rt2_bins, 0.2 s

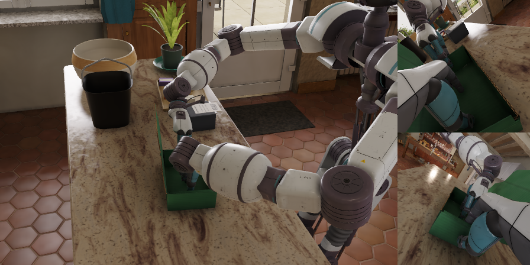R 609 -122 48, 7 33 -94, 22 92 33, 0, tips 22 43 151, 24 73 153, 9 55 85. L 635 23 23, 1 -1 -100, 18 98 -1, 39, tips 22 -17 153, 21 -98 155, 9 -55 93. Base. Camera 947 1042 938, -27 -79 -55, -95 30 3

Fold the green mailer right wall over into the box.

0 128 128 131 128 128 128 255 128 131 128 128 127 128 128 128 127 128 128 128 128 128 128 170 128 127 128 128 128 128 128 128 128 128 128 128
